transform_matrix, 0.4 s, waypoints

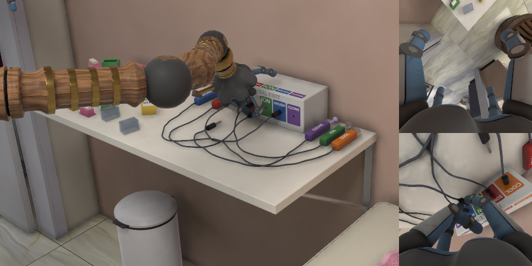R 962 -270 952, 50 0 -87, 87 1 50, 84, tips 0 35 122, 10 -1 179, 0 139 161, -18 -1 180. L 663 543 1244, 0 0 -100, 0 -100 0, 195, tips 0 110 179, 110 0 179, 0 -110 179, -110 0 179. Base. Camera -385 -1433 1783, 62 64 -45, 69 -72 -7
right matrix: -0.009 0.869 0.495 0.962 1.000 0.009 0.002 -0.270 -0.003 0.495 -0.869 0.952; gripper: 0.084; thumb: 0.000 0.035 0.122; index: 0.010 -0.001 0.179; middle: 0.000 0.139 0.161; ring: -0.018 -0.001 0.180
left matrix: 1.000 0.000 -0.003 0.663 0.000 -1.000 0.000 0.543 -0.003 0.000 -1.000 1.244; gripper: 0.195; thumb: 0.000 0.110 0.179; index: 0.110 0.000 0.179; middle: 0.000 -0.110 0.179; ring: -0.110 0.000 0.179
base: 0.000 0.000 0.000

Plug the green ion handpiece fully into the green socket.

right matrix: -0.007 0.866 0.501 0.977 1.000 0.008 0.000 -0.265 -0.004 0.501 -0.866 0.942; gripper: 0.085; index: -0.005 -0.001 0.171; middle: 0.000 0.140 0.160; ring: -0.005 -0.001 0.173
left matrix: 1.000 0.000 -0.001 0.663 0.000 -1.000 0.000 0.543 -0.001 0.000 -1.000 1.244
